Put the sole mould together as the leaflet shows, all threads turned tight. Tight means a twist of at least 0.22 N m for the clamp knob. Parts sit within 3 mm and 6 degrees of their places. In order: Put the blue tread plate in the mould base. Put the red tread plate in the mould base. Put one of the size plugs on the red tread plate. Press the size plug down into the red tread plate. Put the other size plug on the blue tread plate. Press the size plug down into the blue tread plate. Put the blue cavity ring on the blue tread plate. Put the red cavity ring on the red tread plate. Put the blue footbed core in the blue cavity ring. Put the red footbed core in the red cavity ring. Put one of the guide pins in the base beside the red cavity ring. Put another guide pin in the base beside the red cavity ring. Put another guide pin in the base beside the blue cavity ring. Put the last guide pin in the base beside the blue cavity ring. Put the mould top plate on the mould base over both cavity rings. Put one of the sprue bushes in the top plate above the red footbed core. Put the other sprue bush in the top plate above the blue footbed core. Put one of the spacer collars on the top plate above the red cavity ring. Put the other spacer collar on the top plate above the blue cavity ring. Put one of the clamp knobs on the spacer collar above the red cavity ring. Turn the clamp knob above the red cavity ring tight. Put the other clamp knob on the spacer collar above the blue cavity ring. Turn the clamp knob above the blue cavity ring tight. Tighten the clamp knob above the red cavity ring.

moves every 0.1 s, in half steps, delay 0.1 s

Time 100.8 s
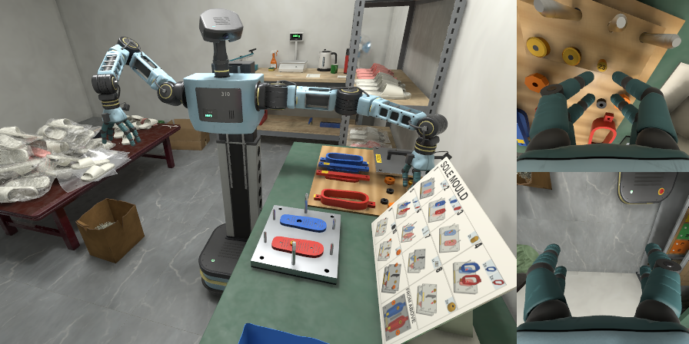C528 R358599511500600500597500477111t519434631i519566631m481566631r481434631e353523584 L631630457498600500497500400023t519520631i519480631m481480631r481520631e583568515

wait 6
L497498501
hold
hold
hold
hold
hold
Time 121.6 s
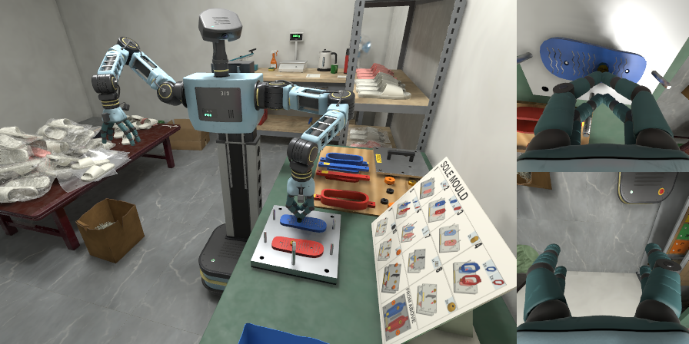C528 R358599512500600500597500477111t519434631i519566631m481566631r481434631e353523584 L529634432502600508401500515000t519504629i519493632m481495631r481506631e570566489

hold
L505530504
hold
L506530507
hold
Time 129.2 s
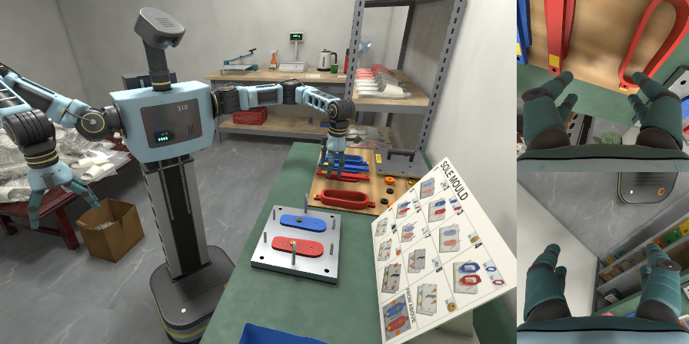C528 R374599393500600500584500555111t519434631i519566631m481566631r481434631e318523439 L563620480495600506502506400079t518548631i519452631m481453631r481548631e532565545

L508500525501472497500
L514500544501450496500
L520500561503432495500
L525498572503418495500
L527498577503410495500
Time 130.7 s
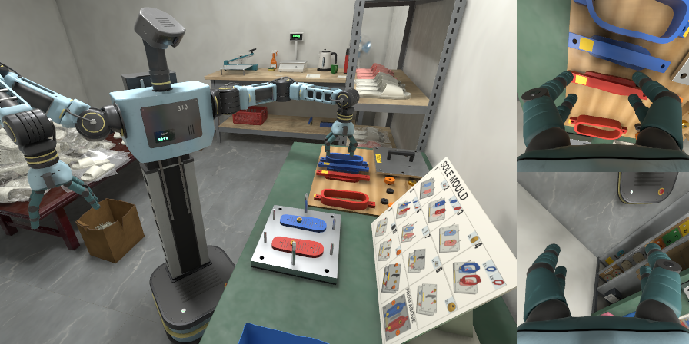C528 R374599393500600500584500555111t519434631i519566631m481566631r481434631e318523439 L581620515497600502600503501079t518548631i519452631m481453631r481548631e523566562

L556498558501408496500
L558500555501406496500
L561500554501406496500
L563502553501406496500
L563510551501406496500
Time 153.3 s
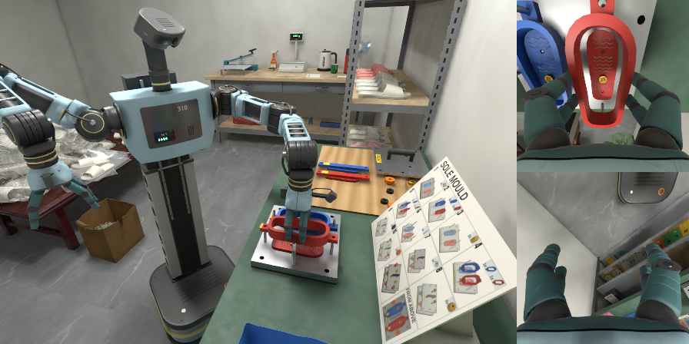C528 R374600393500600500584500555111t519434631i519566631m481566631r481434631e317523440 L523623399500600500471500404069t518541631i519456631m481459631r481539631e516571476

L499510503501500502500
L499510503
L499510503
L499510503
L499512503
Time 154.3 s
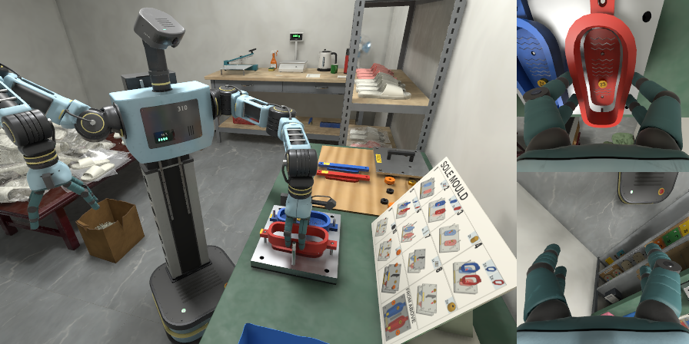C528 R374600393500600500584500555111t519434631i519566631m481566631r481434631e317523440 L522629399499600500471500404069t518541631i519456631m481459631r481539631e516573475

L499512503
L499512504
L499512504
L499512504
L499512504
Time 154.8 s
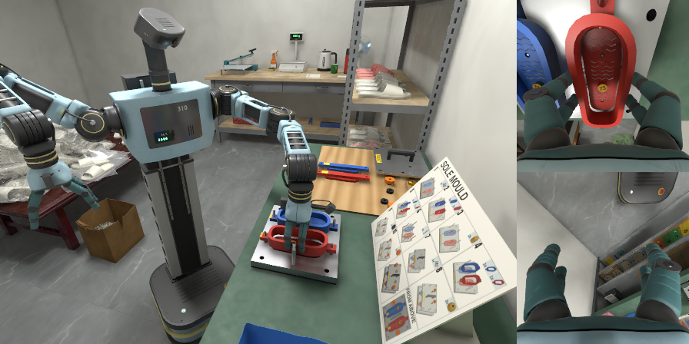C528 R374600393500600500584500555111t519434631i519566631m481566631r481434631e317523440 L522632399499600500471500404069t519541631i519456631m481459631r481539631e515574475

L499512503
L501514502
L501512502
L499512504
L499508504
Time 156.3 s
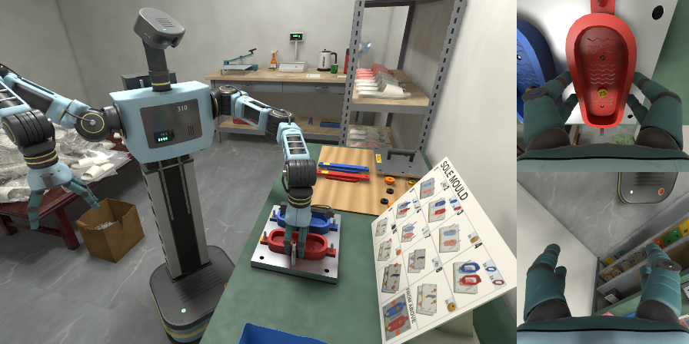C528 R374600393500600500584500555111t519434631i519566631m481566631r481434631e317523440 L522635399499600500471500404076t519545631i519453631m481456631r481543631e515576475

L499470503t500504500i500498500m500495500r500506500
hold
Li500502500
hold
hold
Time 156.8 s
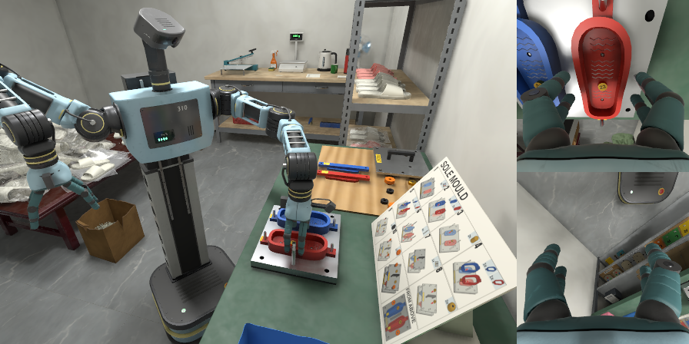C528 R374600393500600500584500555111t519434631i519566631m481566631r481434631e317523440 L522631399499600500471500404088t519552631i519448631m481449631r481551631e515574475

L513482513t500493501i500505500m500506500r500494500
L529468524t500486501i500511500m500512500r500488500
L565460546t500487500i500511500m500512500r500488500
L595466568t500489500i500511500m500512500r500488500
L622476585t500489500i500511500m500512500r500488500
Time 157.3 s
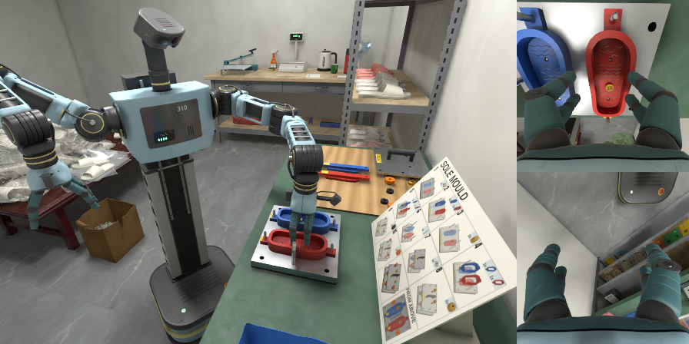C528 R374600392500600500584500555111t519434631i519566631m481566631r481434631e317523440 L528626402499600500471500404066t519539631i519457631m481459631r481541631e518572478

L630486597t500488500i500512500m500512500r500488500
L628494610t500493500i500512500m500511500r500489500
L617498622t500495500i500505500m500505500r500495500
L606498634t500497500i500506500m500505500r500495500
L594498642499502498500t500496499i500506499m500505499r500495499
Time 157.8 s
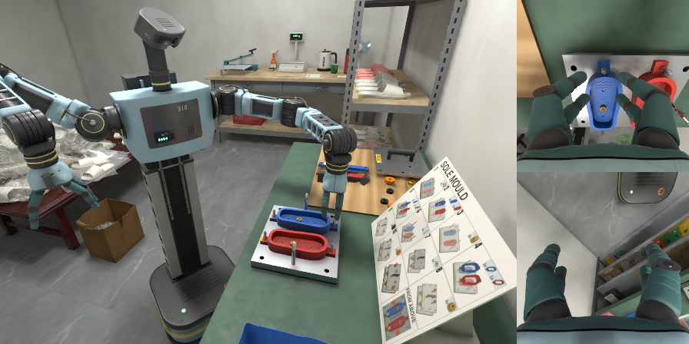C528 R374600393500600500584500555111t519434631i519566631m481566631r481434631e317523440 L552624422499600500471500404040t519527631i519471631m481472631r481528631e529571494

L582498650t500488496i500518495m500517495r500483495
L572500653t500499500i500502500m500501500r500499500
L563500658502500499500t500502501e514488628
L558500660t500506502
L552500662
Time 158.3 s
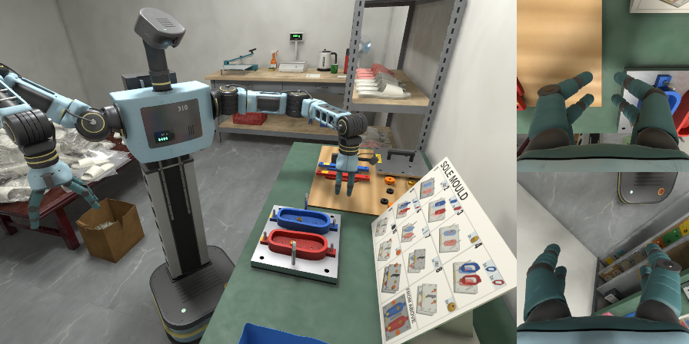C528 R374599393500600500584500555111t519434631i519566631m481566631r481434631e317523440 L568624452500600499471499404030t519523631i519477631m481477631r481523631e535571519

L548498663i500498500
L544498664
L544498664
L544498664
L542502663
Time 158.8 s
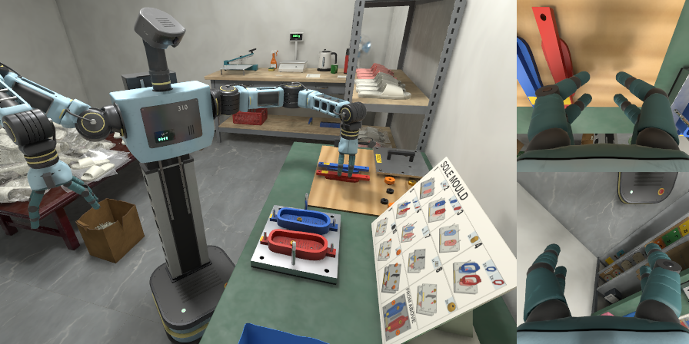C528 R374599393500600500584500555111t519434631i519566631m481566631r481434631e317523440 L578624484500600499471500404034t519525631i519475631m481475631r481525631e532568543

L541508661
L540516657
L535530640
L529542617
L519546580
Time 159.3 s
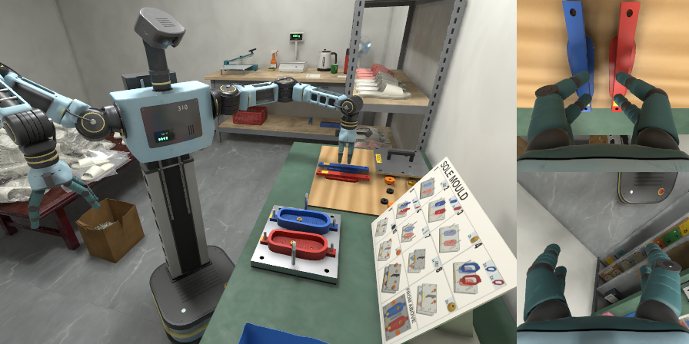C528 R374599393500600500584500555111t519434631i519566631m481566631r481434631e317523439 L586628514500600499471499404034t519525631i519475631m481475631r481525631e525565559

L511542547
L504528520
hold
L499504503
hold
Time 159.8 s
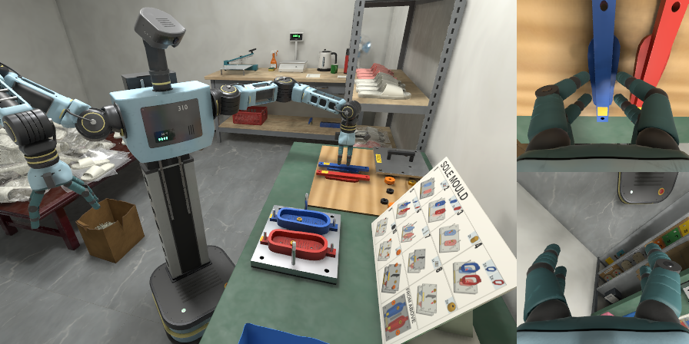C528 R374599393500600500584500555111t519434631i519566631m481566631r481434631e318523439 L589634522500600500471500404034t519525631i519475631m481475631r481525631e524565561

hold
hold
hold
L496498499
L495498497
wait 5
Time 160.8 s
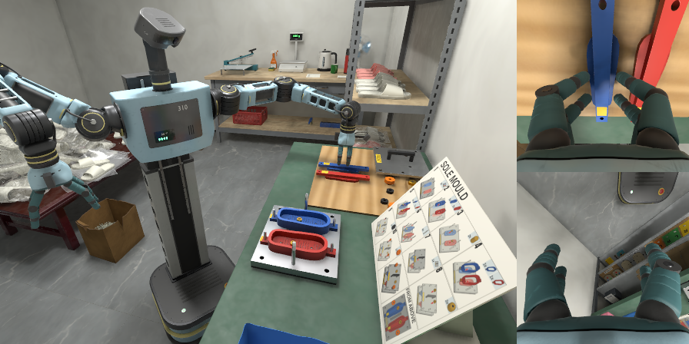C528 R374599393500600500584500555111t519434631i519566631m481566631r481434631e318523439 L588634522500600500471500404034t519525631i519475631m481475631r481525631e524565561

hold
L499512503
L501526502
L501536502
L499534503
L498522501
hold
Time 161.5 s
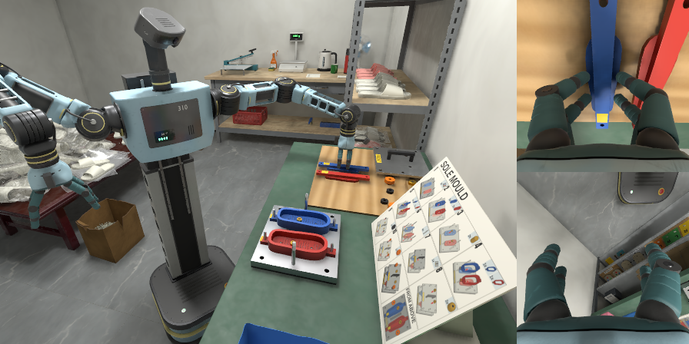C528 R374599393500600500584500555111t519434631i519566631m481566631r481434631e318523439 L589639522500600500471500404034t519525631i519475631m481475631r481525631e525566560

L498502501
hold
hold
Lt500495500i500505500m500505500r500495500
hold
Lt500495500i500505500m500505500r500495500
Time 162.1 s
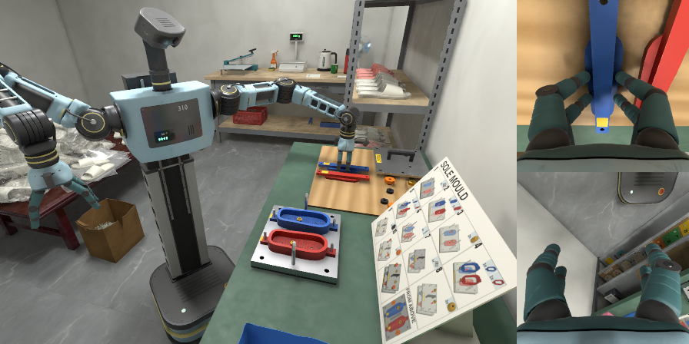C528 R374599393500600500584500555111t519434631i519566631m481566631r481434631e318523439 L589641522500600500471500404031t519523631i519476631m481477631r481523631e525566560

Lt500499500i500501500m500505500r500495500
Lt500495498i500507498m500506498r500494498
Lt500486495i500520493m500520493r500481493
Lt500478491i500532485m500532485r500469485
Lt500475489i500536481m500536481r500465481
L498486501
L498462501
L496424493
L490382482
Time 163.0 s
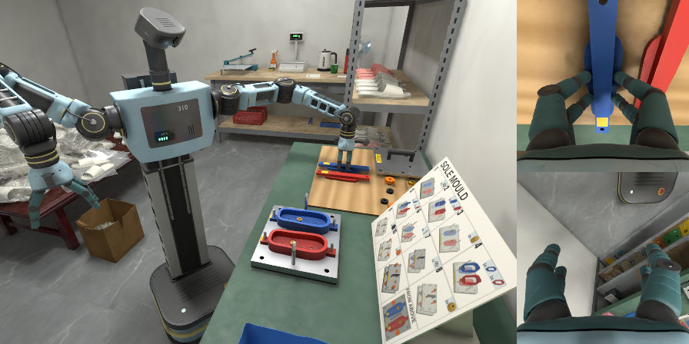C528 R375599393500600500584500555111t519434631i519566631m481566631r481434631e318523439 L589639522500600500471500404030t519523631i519477632m481478632r481521631e525566560

L478360457
L469356428
L457378398
L448410372
L440442351
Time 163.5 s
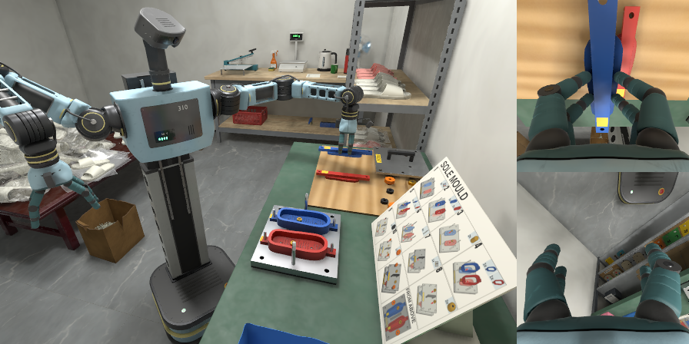C528 R374599393500600500584500555111t519434631i519566631m481566631r481434631e318523439 L585616513500600500471500404030t519523631i519477632m481478632r481521631e525564560

L432468341
Re500500500 L428484340e535508419
L422492342
L417494346
L409496348
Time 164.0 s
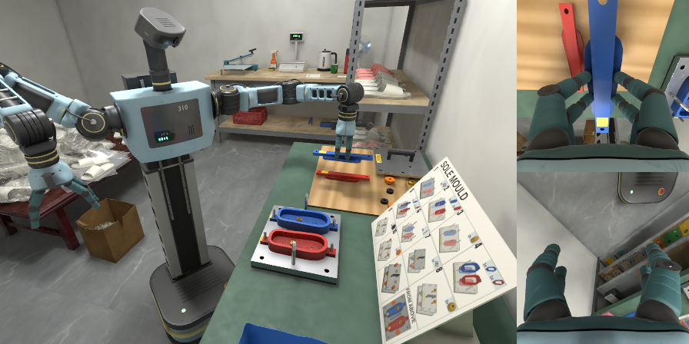C528 R375599393500600500584500555111t519434631i519566631m481566631r481434631e318523439 L573609483500600500471500404030t519523631i519477632m481478632r481521631e532566546

L402496353
L395498357
L390498361
L388500366498498501500e501502391
L386512368e493500387
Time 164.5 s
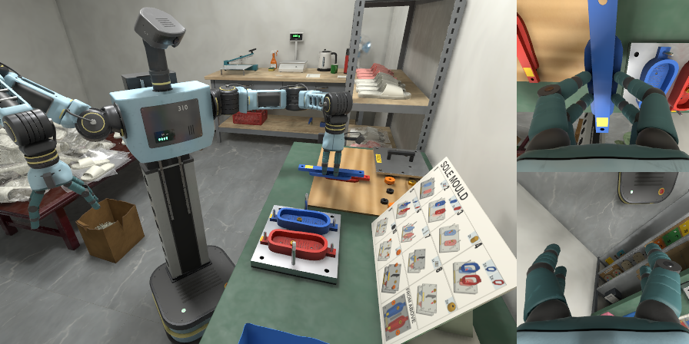C528 R374599393500600500584500555111t519434631i519566631m481566631r481434631e317523440 L557609456500600501471501404030t519523631i519477632m481478632r481521631e535568526

L388528374e485510387
L400552391e481518401
L420574414
L446580444
L469572470
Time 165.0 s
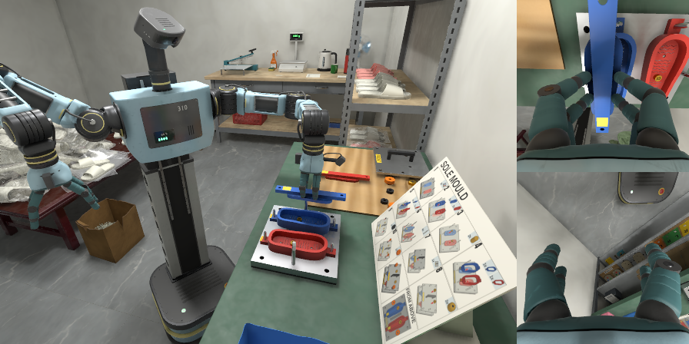C528 R374600392500600500584500555111t519434631i519566631m481566631r481434631e317523440 L534616429500600501472501404030t519523631i519477632m481478632r481521631e533570505

L488550489
L496528499
hold
hold
hold
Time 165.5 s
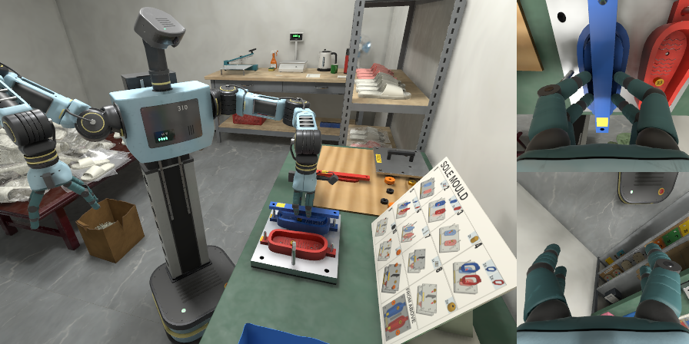C528 R374599393500600500584500555111t519434631i519566631m481566631r481434631e317523440 L530626425500600500472500404030t519523631i519477632m481478632r481521631e531574502

hold
hold
hold
L501496504
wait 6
L499500503
L501502502502500499500
L501506502
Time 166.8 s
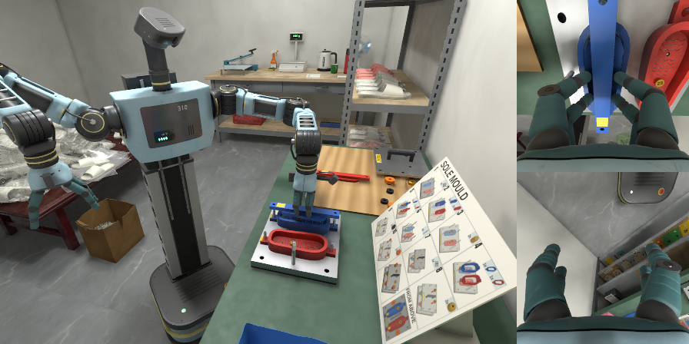C528 R374600393500600500584500555111t519434631i519566631m481566631r481434631e317523440 L531627425500600500472500404030t519523631i519477632m481478632r481521631e532574502

L501508502503500501500
L499510503
L499512503
L499512503
L499512503
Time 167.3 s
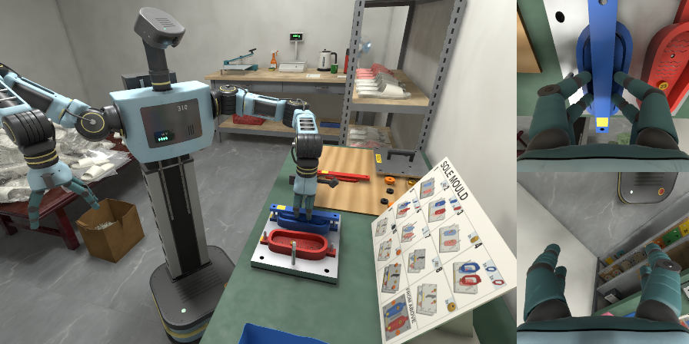C528 R374600393500600500584500555111t519434631i519566631m481566631r481434631e317523440 L531629425499600501472501404030t519523631i519477631m481478632r481521631e531574501

L499512503
L499514503
L501510502500500500500
hold
hold
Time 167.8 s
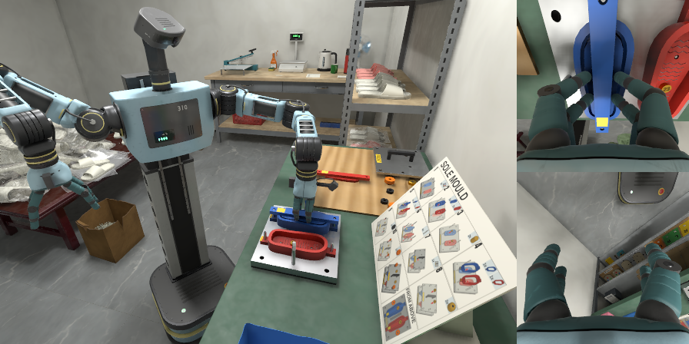C528 R374600393500600500584500555111t519434631i519566631m481566631r481434631e317523440 L531631425500600501471501404030t519523631i519477631m481478632r481521631e531575501

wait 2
Lt500477491i500534484m500533484r500468484
L501502502t500487495i500521492m500520492r500481492
L501500502t500498499i500504498m500503498r500498498
L501496502t500503500i500498500m500496500r500504500
L499478503r500505500
L500452506t500503501m500496500r500506501
L508420525t500501500m500498500r500503500
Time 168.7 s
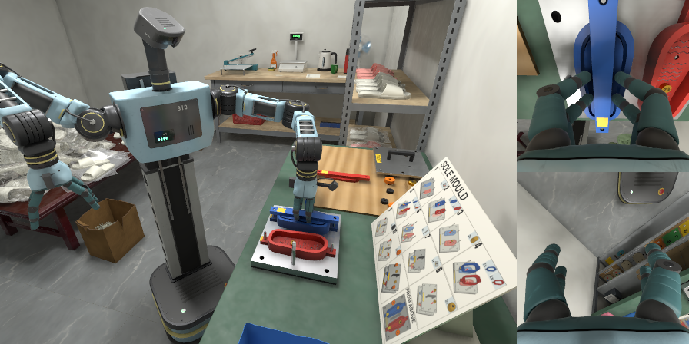C528 R374600393500600500584500555111t519434631i519566631m481566631r481434631e317523440 L531631425500600501471501404032t519524631i519476631m481477631r481523631e531575501

L518400549r500501500
L534414586
L546440618
L557470639
L565488649
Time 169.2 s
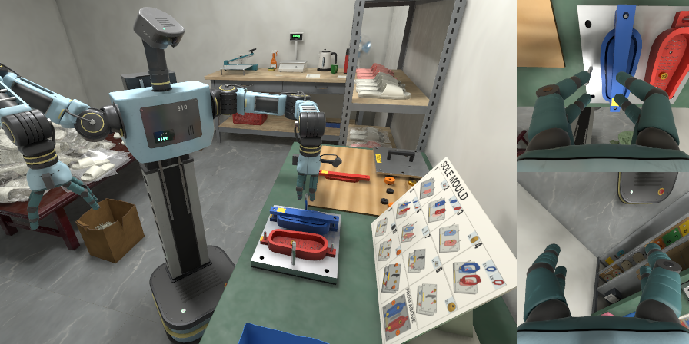C528 R374600393500600500584500555111t519434631i519566631m481566631r481434631e317523440 L535615435500600501471501404034t519525631i519475631m481475631r481526631e534570511

L569496650
L573498649500502500500
L580500644
L585500641
L592500636
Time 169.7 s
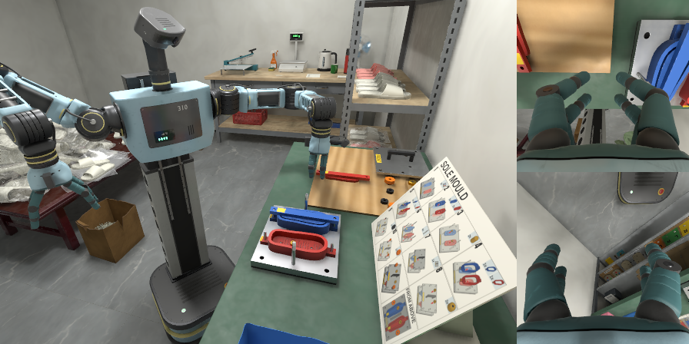C528 R374599393500600500584500555111t519434631i519566631m481566631r481434631e317523439 L549614464500600500471500404034t519525631i519475631m481475631r481526631e534568539

L598500630
L605504624
L609514616
L604540607
L594564596
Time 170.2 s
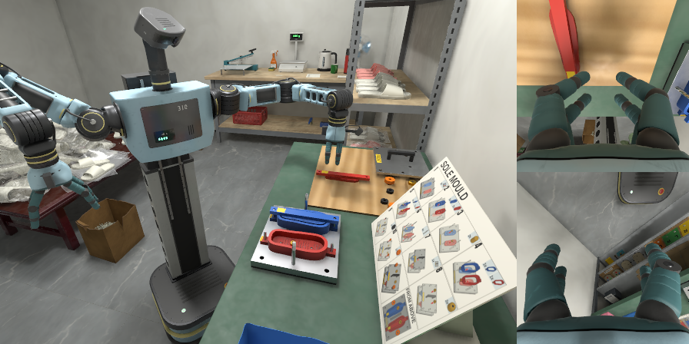C528 R374599393500600500584500555111t519434631i519566631m481566631r481434631e317523439 L568615489499600500471500404034t519525631i519475631m481475631r481526631e528565554

L570584574
L548592550
L523580526
L510562511
L501536504
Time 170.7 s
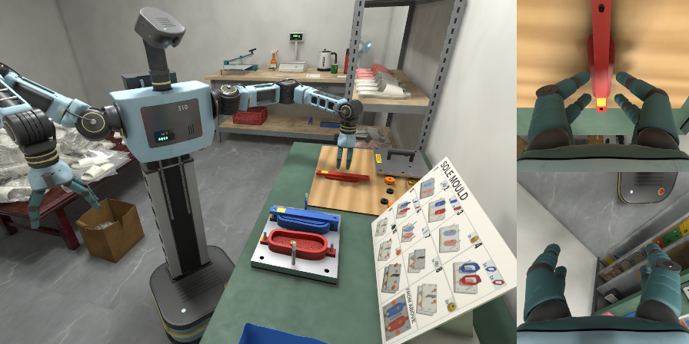C528 R374599393500600500584500555111t519434631i519566631m481566631r481434631e318523439 L582630503499600500471500404034t519525631i519475631m481475631r481526631e527566555

hold
hold
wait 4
L497498499
hold
hold
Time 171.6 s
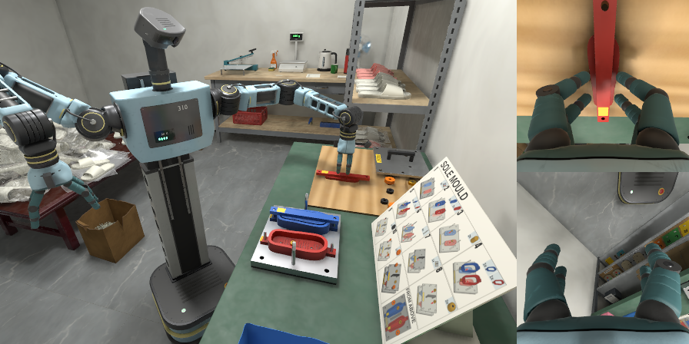C528 R374599393500600500584500555111t519434631i519566631m481566631r481434631e318523439 L583634503500600500471500404034t519525631i519475631m481475631r481526631e528567555

hold
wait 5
L498514501
L498528501
L496536501
L498534501
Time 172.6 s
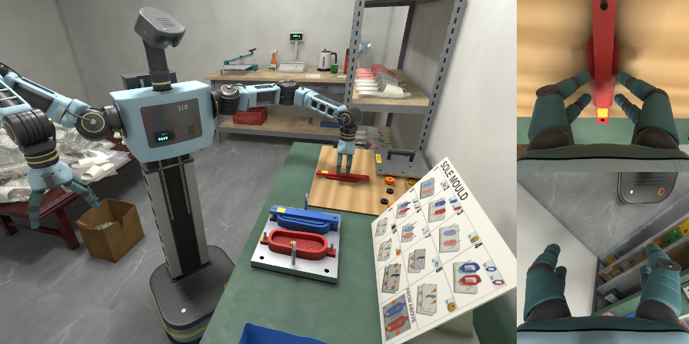C528 R374599393500600500584500555111t519434631i519566631m481566631r481434631e318523439 L583636503500600500471500404034t519525631i519475631m481475631r481526631e528567554

hold
L498510501
hold
hold
hold
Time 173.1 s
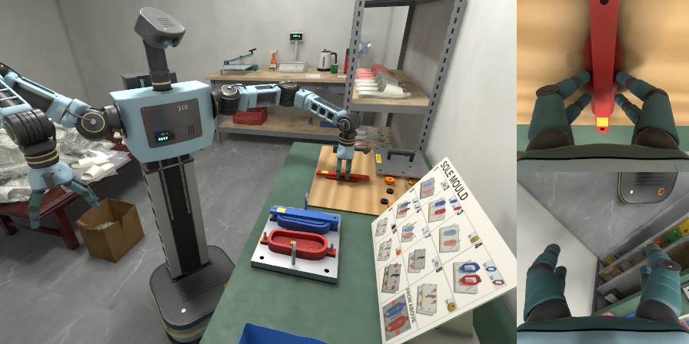C528 R374599393500600500584500555111t519434631i519566631m481566631r481434631e318523439 L583641503500600500471500404034t519525631i519475631m481475631r481526631e528568554

Lt500490500i500506500m500505500r500490500
hold
Lt500495500i500506500m500505500r500495500
Lt500502499i500502499m500505500r500496500
Lt500495498i500510497m500507498r500493498
Lt500492498i500513496m500510497r500488496
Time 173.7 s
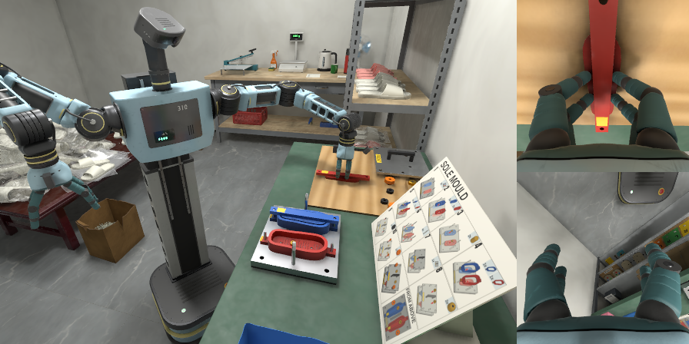C528 R374600393500600500584500555111t519434631i519566631m481566631r481434631e318523439 L583640503500600500471500404027t519519631i519476632m481479631r481519631e528568554

L498488501t500491498i500513496m500511496r500487496
L498466501t500492498i500511496m500512495r500486495
L496430493i500513496m500514495r500486495
L491390484t500491497i500514495m500515494r500485494
L481364462t500490496i500516494m500516493r500483493
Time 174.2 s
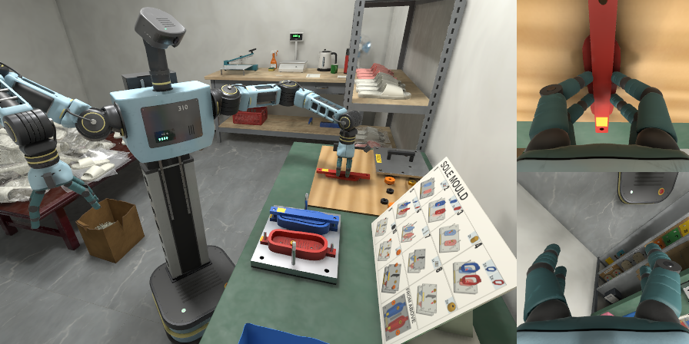C528 R375599393500600500584500555111t519434631i519566631m481566631r481434631e318523439 L583638503500600500471500404021t519518631i519480631m481480631r481518631e528567554

L473358435t500489496i500517494m500518493r500482493
L461376403i500518493m500519493r500481492
Re500500500 L453406379500500500500t500488495i500519492m500520492r500480491e528500430
L445436360t500487495i500521491m500521491r500479490
L440462351i500522491m500522491r500478490
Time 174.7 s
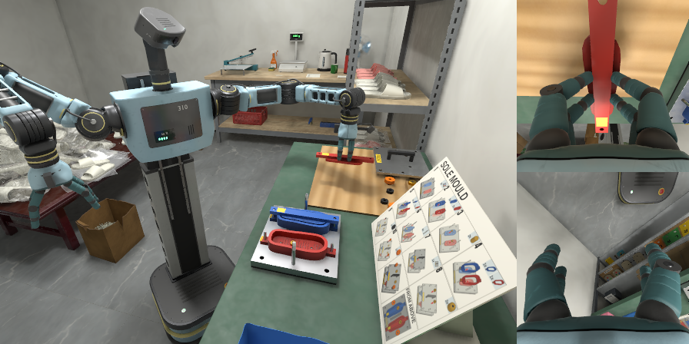C528 R374599393500600500584500555111t519434631i519566631m481566631r481434631e318523439 L579615492500600500471500404021t519517630i519481631m481481631r481517631e530566549

L434480347t500486494i500523490m500524489r500477489
L430490346t500485494i500524489m500525489r500476489
L424496348t500484494i500525489m500526488r500475488
L421496351t500484493i500527488m500527487r500473487
L416496355t500483493i500528487m500528487r500472486
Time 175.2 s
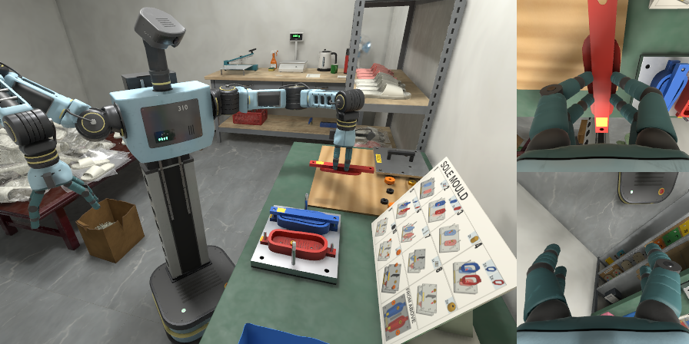C528 R374599393500600500584500555111t519434631i519566631m481566631r481434631e318523440 L566609460500600501471501404020t519517630i519481631m481481631r481517631e535567528

L410496357t500482492i500529486m500529486r500471485e488496378
L405496360t500481492i500530485m500530485
L400496364t500481491i500531484m500531483r500469483
L396498367t500480491m500532483
L393502370t500479490i500533482m500533482r500467481
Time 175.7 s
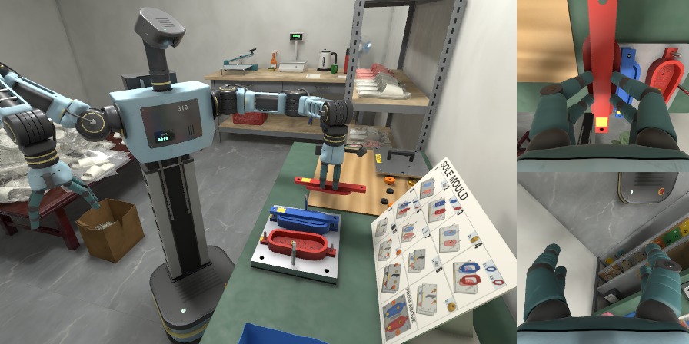C528 R374599393500600500584500555111t519434631i519566631m481566631r481434631e317523440 L549609431500600501471501404020t519517630i519481631m481481631r481517631e533567504

L394516374
L396534380497498499500
L410556397
L430574420
L454578450
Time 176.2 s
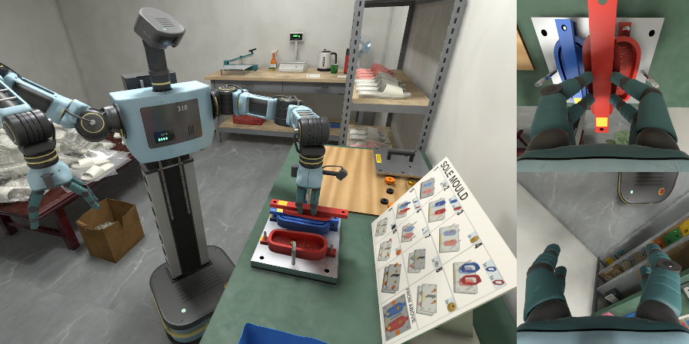C528 R374600393500600500584500555111t519434631i519566631m481566631r481434631e317523440 L528613406500600501471501404020t519517630i519481631m481481630r481517631e521568481

L475568474
L491546490
L498526501500500500500
hold
hold
